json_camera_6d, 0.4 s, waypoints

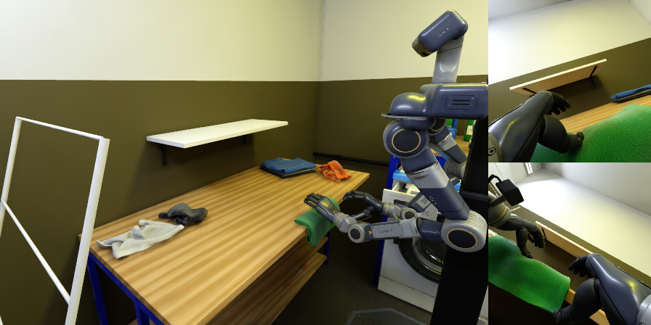R 496 209 1207, -83 36 44, -43 -90 -9, 80, tips 15 -1 124, 21 94 126, 4 94 126, -13 95 121, -28 96 107. L 319 198 1143, -32 23 92, 47 88 -6, 59, tips 22 -21 125, 21 -94 125, 4 -95 125, -13 -94 122, -28 -95 107. Base. Camera 1354, -3 -96 -28
{"right": {"position": [0.496, 0.209, 1.207], "rotation": [-0.357, 0.265, -0.896, -0.435, -0.896, -0.091], "gripper": 0.080, "thumb": [0.015, -0.001, 0.124], "index": [0.021, 0.094, 0.126], "middle": [0.004, 0.094, 0.126], "ring": [-0.013, 0.095, 0.121], "little": [-0.028, 0.096, 0.107]}, "left": {"position": [0.319, 0.198, 1.143], "rotation": [0.826, -0.412, 0.385, 0.467, 0.882, -0.059], "gripper": 0.059, "thumb": [0.022, -0.021, 0.125], "index": [0.021, -0.094, 0.125], "middle": [0.004, -0.095, 0.125], "ring": [-0.013, -0.094, 0.122], "little": [-0.028, -0.095, 0.107]}, "base": [0.000, 0.000, 0.000]}

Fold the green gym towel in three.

{"right": {"position": [0.495, 0.209, 1.207], "rotation": [-0.359, 0.267, -0.895, -0.439, -0.894, -0.090], "gripper": 0.080, "thumb": [0.015, 0.000, 0.124], "index": [0.021, 0.094, 0.125], "middle": [0.004, 0.094, 0.126], "ring": [-0.013, 0.095, 0.121], "little": [-0.028, 0.095, 0.107]}, "left": {"position": [0.340, 0.242, 1.081], "rotation": [0.859, -0.254, 0.445, 0.328, 0.939, -0.099], "gripper": 0.090, "thumb": [0.012, 0.009, 0.123], "index": [0.021, -0.095, 0.125], "middle": [0.004, -0.095, 0.125], "ring": [-0.013, -0.095, 0.122], "little": [-0.028, -0.095, 0.107]}, "base": [0.000, 0.000, 0.000]}
